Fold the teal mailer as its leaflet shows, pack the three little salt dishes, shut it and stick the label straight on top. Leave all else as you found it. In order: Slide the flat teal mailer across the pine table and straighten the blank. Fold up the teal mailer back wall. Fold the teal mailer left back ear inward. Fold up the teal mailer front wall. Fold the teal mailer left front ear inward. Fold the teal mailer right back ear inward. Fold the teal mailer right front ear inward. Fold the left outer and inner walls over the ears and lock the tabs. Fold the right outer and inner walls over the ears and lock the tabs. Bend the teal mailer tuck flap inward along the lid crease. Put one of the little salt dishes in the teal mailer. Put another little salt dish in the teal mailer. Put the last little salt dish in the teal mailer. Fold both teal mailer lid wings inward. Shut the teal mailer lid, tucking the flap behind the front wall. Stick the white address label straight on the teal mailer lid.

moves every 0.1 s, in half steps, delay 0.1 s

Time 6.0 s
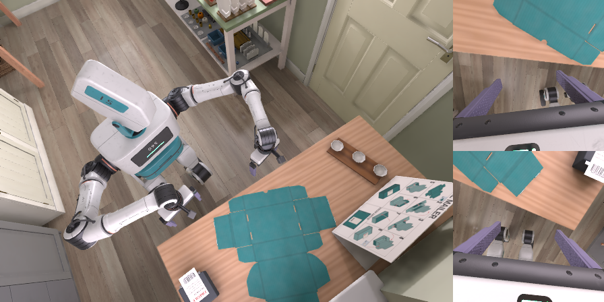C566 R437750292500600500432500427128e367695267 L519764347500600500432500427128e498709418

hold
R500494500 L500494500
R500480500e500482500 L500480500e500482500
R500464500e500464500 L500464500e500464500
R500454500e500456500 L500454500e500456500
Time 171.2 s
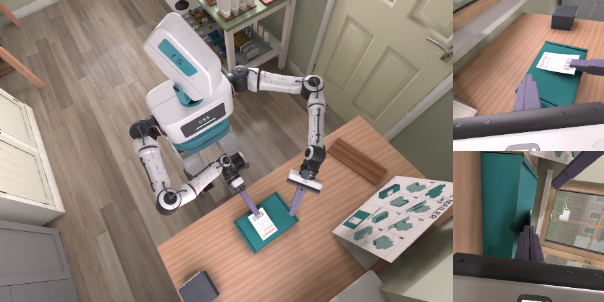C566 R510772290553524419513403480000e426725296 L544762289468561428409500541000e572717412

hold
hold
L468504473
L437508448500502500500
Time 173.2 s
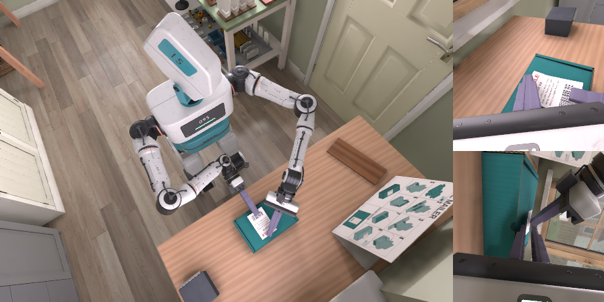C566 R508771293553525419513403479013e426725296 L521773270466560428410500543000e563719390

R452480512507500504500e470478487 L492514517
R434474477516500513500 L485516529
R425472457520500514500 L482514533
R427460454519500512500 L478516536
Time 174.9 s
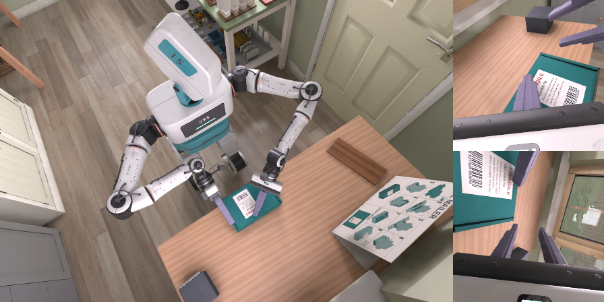C566 R482757282548549427527413459050e389707290 L507773291466560427410501543000e568713402

R487482474500500500540 L528446528506500499540e510450539
R483476471500500498540 L550434543502500500540
R481476472500500498540 L569454561500500500540
R483478471500500500540 L579468567500500500540
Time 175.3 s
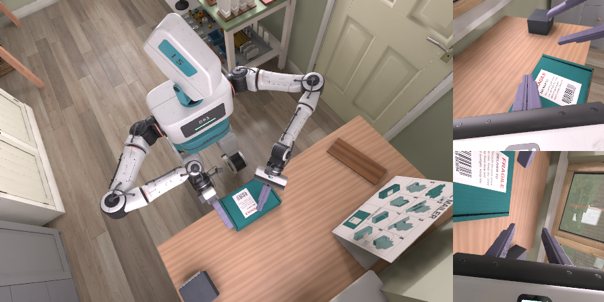C566 R479754278548549427526413459073e383706291 L513764297467562429409500542010e570707410

R485478473500500500538 L579468567500500500540
R490486484 L577468567500502500540
R497496495 L573472562502502500540e501510586
L547484538502500500537
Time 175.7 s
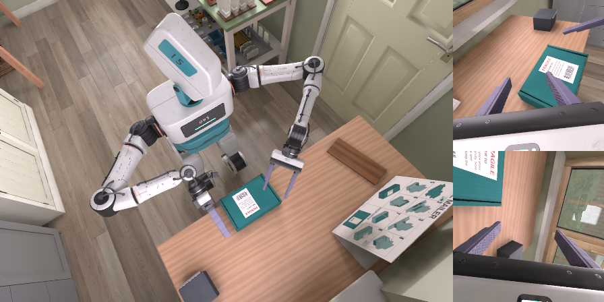C566 R476750273548549427526413459128e375705293 L532756314466561428410500543101e573710437

L516494513
hold
hold
hold
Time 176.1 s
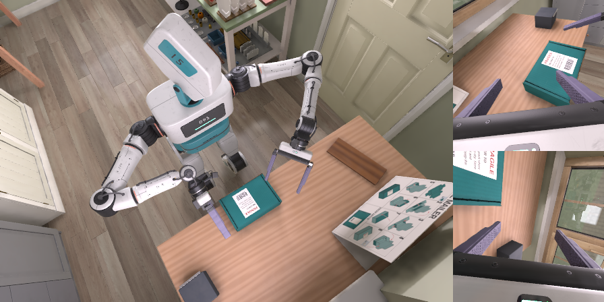C566 R476750273548549427526413459128e376705293 L536755317466562429409500543128e573710439

hold
R502510526501486506460
R505520552505470511460
R504522559507464511460
R504522559507464511500e462496514
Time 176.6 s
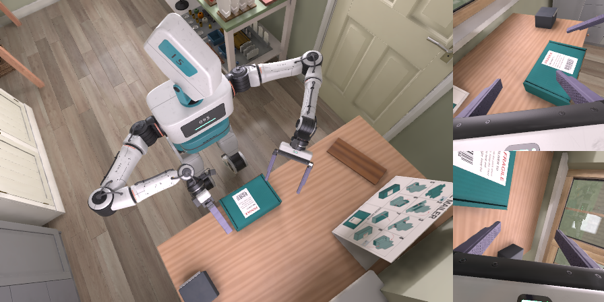C566 R477752280555553436536415462126e370706294 L536755317467562429409500542128e573710439

R505522561507464511460
R505522561507464511460
R505522561507466511460
R507522560507466511460
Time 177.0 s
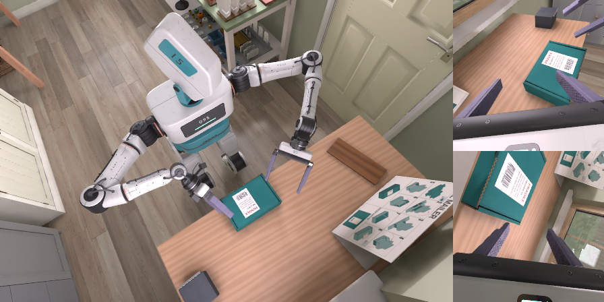C566 R478757293566560455553420470086e364705297 L536755317467562429409500542128e573710439

R507522560507464511460
R504522559507464511460
R504522559507464511460
R506522558507464511460
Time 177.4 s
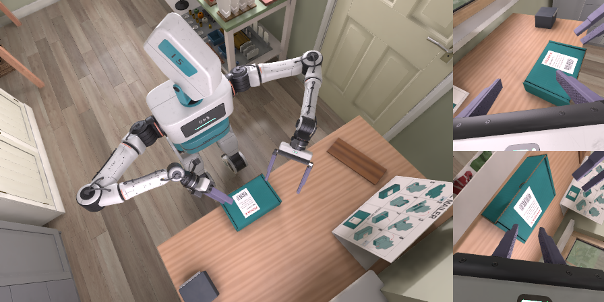C566 R479762305569567473564426481042e362705297 L536755317467562429409500542128e573710439

R507524560507464513480e514482497
R507526560505466511500e525482494
R515544560504474507500
R522566556503484505500 L497502495500500500460
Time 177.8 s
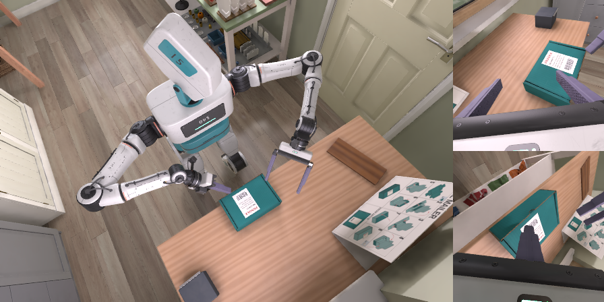C566 R481768319567574496574433498000e368703296 L536755317467562429409500542128e573710439

R533580539503492503500 L474514463500502500460
R537580515 L450522432500502500460
R531552490500500500500 L438526419500502500500
R522518474 L438526419498502500460e487490400
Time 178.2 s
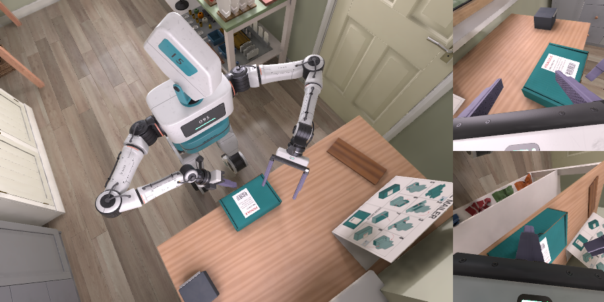C566 R488785326565576502576435501000e381711291 L529758307466562429410500544102e573708423

R520500466 L438526419498502500460e479488398
R520498464 L439530421500502500460
R520500464 L439542429500502500460
R519500468 L443550444500500500460
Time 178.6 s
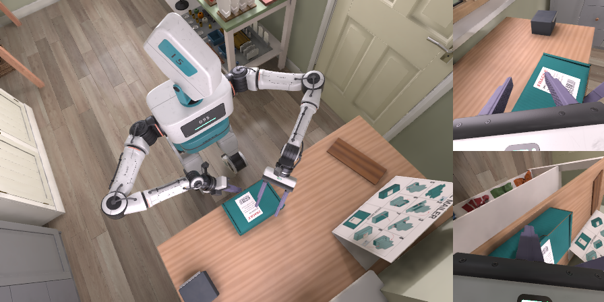C566 R492785319566576501576434501000e383710291 L515765289464562430411500546054e567708401

R512498481 L466542469500500500460
L489526490498500499475
R500500500 L502520500
L500518502e500500500
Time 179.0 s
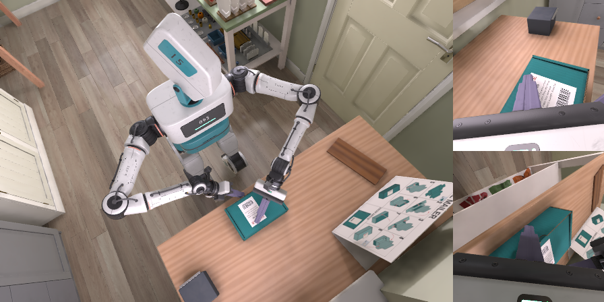C566 R494785316566575501575434501000e383709291 L509773283464562430411500546000e565710395

L493514514e501494504
L485514531e505492511
L483514537
L483514537
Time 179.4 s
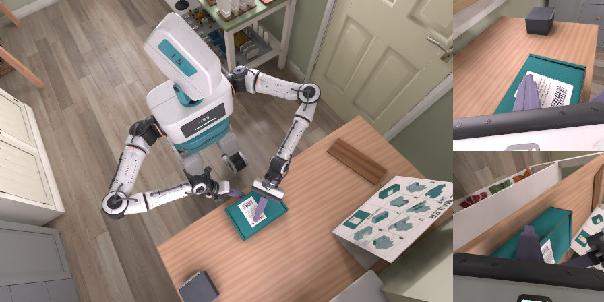C566 R494785316566575501575434501000e383709291 L506773287464560429411501546000e566709397

L483514537
L483514537
L483514537
L483514537
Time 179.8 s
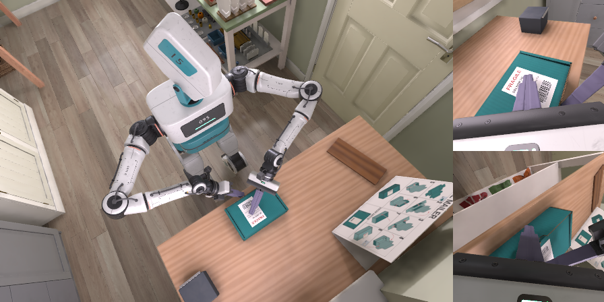C566 R494785316566575501575434501000e383709291 L502773294464560429411501546000e568711401

L483514537
L483514537
L483514537
L482514535
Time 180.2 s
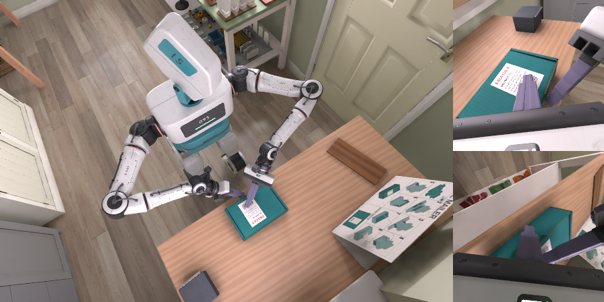C566 R494785316566575501575434501000e383709291 L497774302464560429411501546000e570715406

L491514521
hold
hold
R476468502 L510478506e500466506
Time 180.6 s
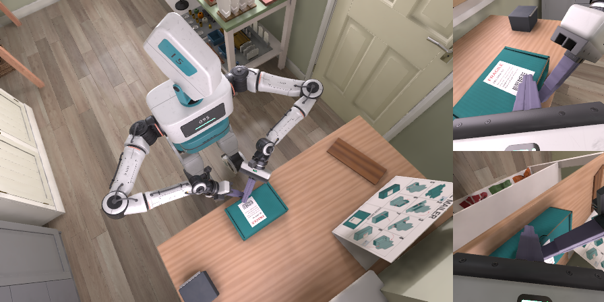C566 R494785316566575501575434501000e383709291 L495774305464560429411501546000e570716407

R455434501e441452519 L520446514e504440526
R452416491e435444527 L537440526
R464416480500500500540 L561462536502500500540
R477422458500500500540 L572472542502500501540
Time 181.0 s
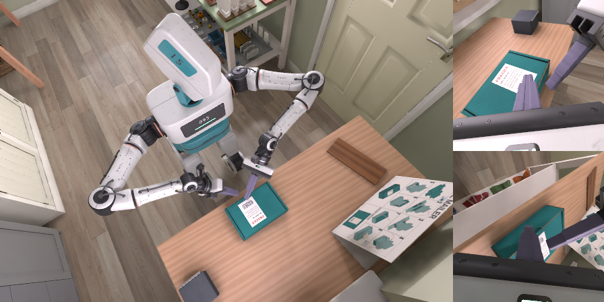C566 R486771314566575501575434501000e370699296 L502765310464562430411501546000e572706417

R483428442500500500540 L572474542500500500540
R487432433500500500540 L570476542500500500540
R490438436500500500540 L570476542500500500540
R492462461500500502540 L572474542500500500540
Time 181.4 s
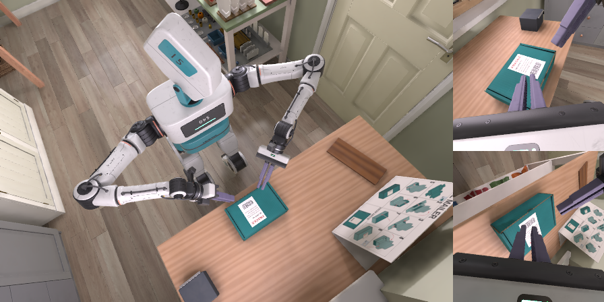C566 R482755302566575501575434501034e363698299 L518759319464561430411500545030e573707437

R497488486500500500540 L566478541502502500540
R501500498500500500540 L539486525502502500540
R500502500500500500540 L512496507500500500540
R500502500500500500525 L501502498500500500528
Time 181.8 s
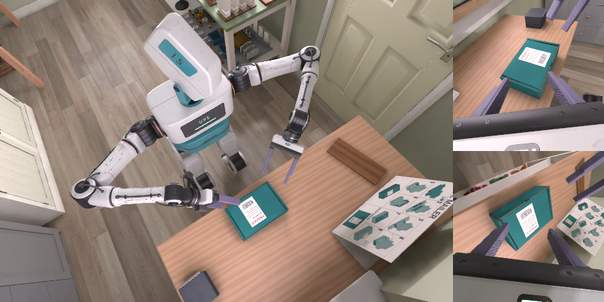C566 R482752298566575501575434501113e362698299 L529755326464561430411500546110e572710446

hold
L500500500
hold
hold
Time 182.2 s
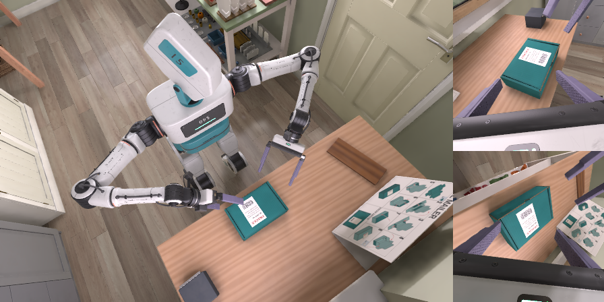C566 R482752298566575501575434501127e362698299 L529755326463561430411500546127e572710446

hold
hold
hold
hold
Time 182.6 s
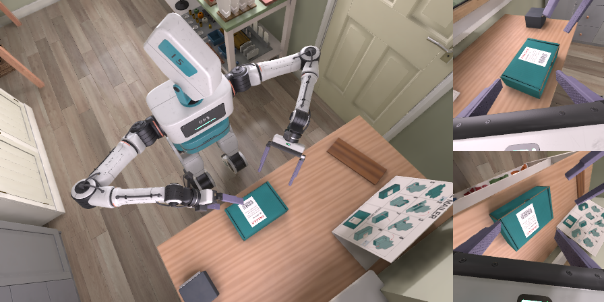C566 R482752298566575501575434501127e362698299 L529755326463561430411500546127e572710446

hold
hold
hold
hold
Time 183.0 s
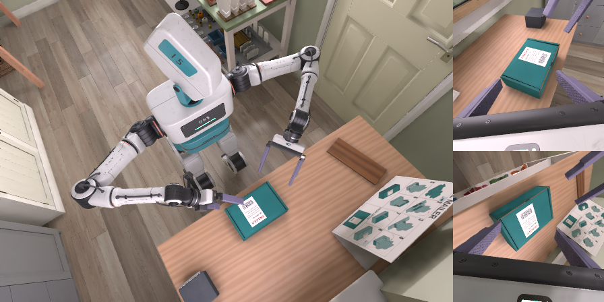C566 R482752298566575501575434501127e362698299 L529755326464561430411500546127e572710446

done
